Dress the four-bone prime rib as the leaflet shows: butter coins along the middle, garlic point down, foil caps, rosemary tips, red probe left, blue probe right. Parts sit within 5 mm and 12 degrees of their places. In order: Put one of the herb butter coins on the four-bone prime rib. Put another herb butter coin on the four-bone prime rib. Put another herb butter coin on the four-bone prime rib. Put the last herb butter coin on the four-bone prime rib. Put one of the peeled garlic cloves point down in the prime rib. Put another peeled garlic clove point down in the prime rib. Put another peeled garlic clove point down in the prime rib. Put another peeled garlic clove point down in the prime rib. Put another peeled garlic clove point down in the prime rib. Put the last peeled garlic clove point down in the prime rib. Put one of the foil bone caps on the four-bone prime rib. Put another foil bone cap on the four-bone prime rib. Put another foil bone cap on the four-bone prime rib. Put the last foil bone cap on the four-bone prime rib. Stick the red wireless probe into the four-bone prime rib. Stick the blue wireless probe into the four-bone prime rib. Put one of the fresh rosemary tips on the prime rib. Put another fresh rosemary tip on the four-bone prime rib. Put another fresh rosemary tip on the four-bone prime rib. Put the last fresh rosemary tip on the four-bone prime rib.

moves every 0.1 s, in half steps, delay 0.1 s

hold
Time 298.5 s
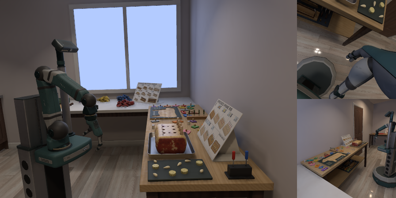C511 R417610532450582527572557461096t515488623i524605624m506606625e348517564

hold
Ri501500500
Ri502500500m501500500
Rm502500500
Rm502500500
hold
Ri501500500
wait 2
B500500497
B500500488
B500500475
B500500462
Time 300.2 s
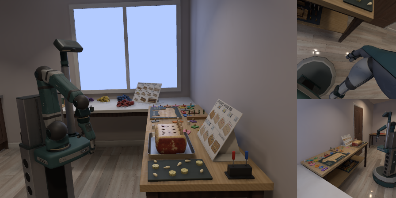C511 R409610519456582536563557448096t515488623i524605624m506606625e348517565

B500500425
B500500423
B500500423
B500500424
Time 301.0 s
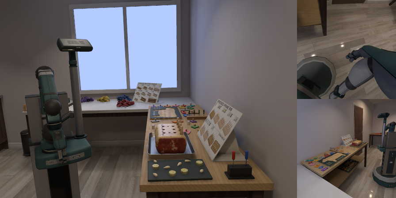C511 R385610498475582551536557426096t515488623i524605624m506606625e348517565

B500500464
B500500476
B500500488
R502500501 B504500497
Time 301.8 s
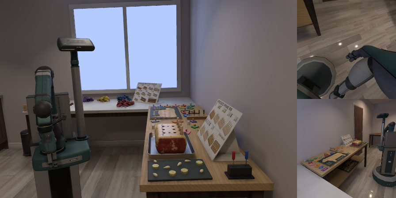C511 R383610487479582553530557423096t515488623i524605624m506606625e352517556

B554500501
B560500501
B564500501
B566500501
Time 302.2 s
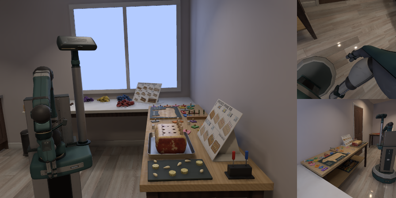C511 R392610464479582553530557424096t515488623i524605624m506606625e361517533

B566500501
B564500501
B560500501
B554500501
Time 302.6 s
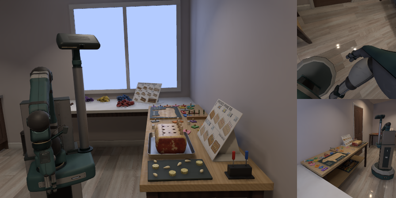C511 R403610438479582553530557424096t515488623i524605624m506606625e371517507

B546500501
B536500500
B525500500
B513500500
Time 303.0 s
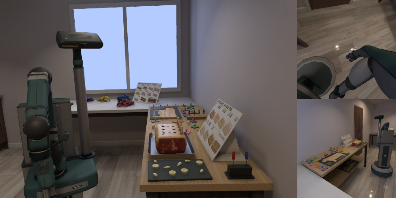C511 R409610423479582553530557424096t515488623i524605624m506606625e377517492

B504500505
B500500519
B499500536
B500500545
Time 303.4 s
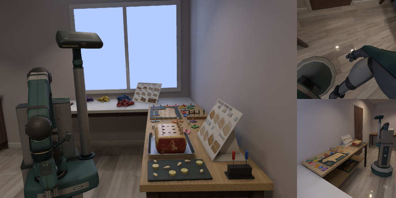C511 R413610424476582552534557426096t515488623i524605624m506606625e378517491

B500500543
B500500530
hold
hold
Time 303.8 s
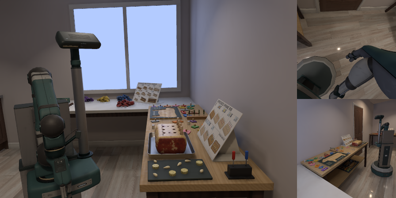C511 R419610427471582549541557429096t515488623i524605624m506606625e377517491

hold
hold
hold
R500498500
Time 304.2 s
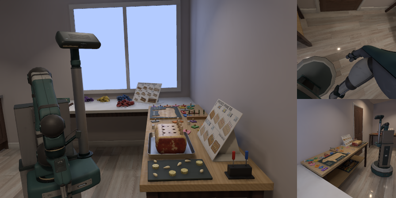C511 R419610427472582550541557429096t515488623i524605624m506606625e377517491

R500488500e500488500
R500472500e500470500
R500456500e500458500
R500446500e498456504
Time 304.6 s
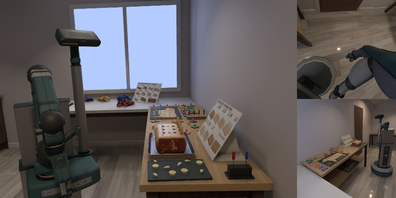C511 R419604427472582550541557429096t515488623i524605624m506606625e377512491

R500450500e499458501
R500456500e500458500
R500458500e500458500
R500458500e500458500
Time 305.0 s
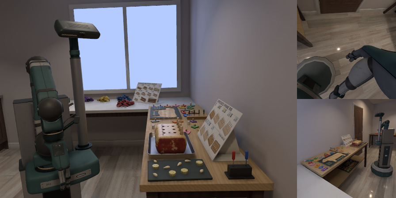C511 R419594427472582550541557429096t515488623i524605624m506606625e377503492

R500460500e500458500
R500468500e502458496
R500482500e503468494
hold
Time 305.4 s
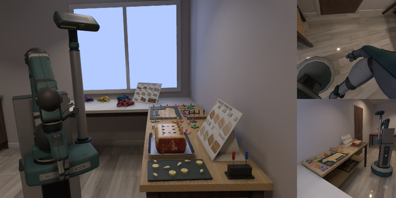C511 R419587427472582550541557429096t515488623i524605624m506606625e377494491

hold
hold
hold
R517500506499492499500t500502501i500497501m500498500
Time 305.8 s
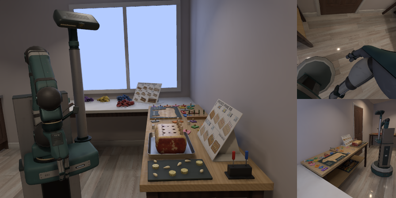C511 R419587427472582550541557429096t515488623i524605624m506606625e377494491

R536500516496482498500t500511501i500485501m500488500
R558498525494472497500t500512501
R572498532493466495500t500512501i500488500m500488500
R583498535495464494500t500509501i500490500m500488500
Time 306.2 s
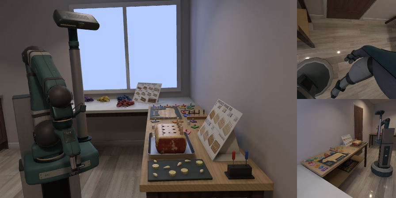C511 R429587431465584540555554436079t515499625i524590626m506594625e376494489

R589500538495464494500i500489500m500488500
R596500543493464493500t500502498i500489500m500488500
R600500547493464490500t500506499i500496500m500495500
R604498549493468490500t500508499i500497500m500495500
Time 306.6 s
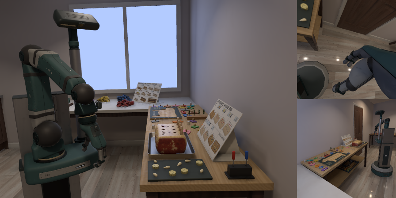C511 R449587439460588526573548452060t515506625i524579626m506581625e379493482

R605498550495470488500t500510500m500496500
R605500550495472488500t500503500i500496499
R604500552495474488500t501514499i499491499m500490498
R604500552496476487500t500503500i500498500m500498500
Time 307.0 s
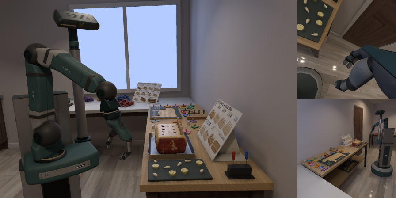C511 R470587448462591514585541468046t515514624i524575625m506576625e388493476

R604500552496478487500t501515498i499495500m500494499
R602500553498480489500t499497500i500505500m500505501
R601498554499482487500
R599498559498484486500
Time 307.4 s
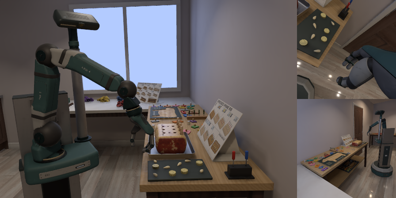C511 R492587458467594506592533481041t515520624i523575625m506576625e402494473

R595500563498484486500
R581502572498482486500
R570504583498480486500
R565514584501482486500
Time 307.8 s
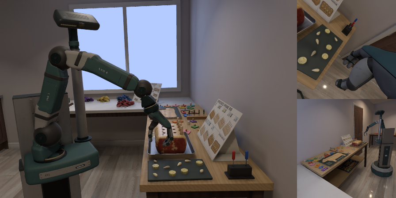C511 R510587472476597501597524494046t515517624i523577625m506578625e413497475

R568528581501484486500
R577538570501486486500
R582542561501488486500
R585544555502490487500
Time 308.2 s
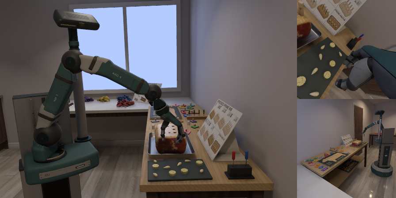C511 R527594486485599499599515505046t515517624i523577625m506578625e425502478

R587546554502492487500
R587546551502494487500
R587544551502494487500
R588544550502494487500
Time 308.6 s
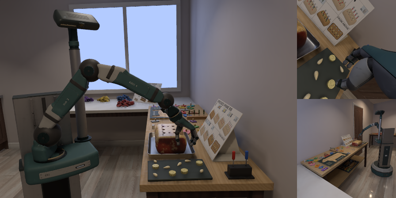C511 R545604497492600499599508510046t515517624i523577625m506578625e441513483

R583544546502494487500
R566536537501496489500
R547524525502496490500
R523512514
